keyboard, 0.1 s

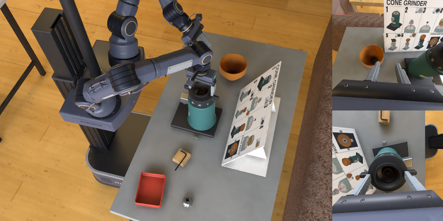R 34 1248 905, 0 100 0, -90 0 44, 88. L 68 1246 1129, 62 72 -31, -44 0 -90, 40. Base. Camera 1503, -8 84 54, 100 9 0

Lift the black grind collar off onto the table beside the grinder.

R> x40
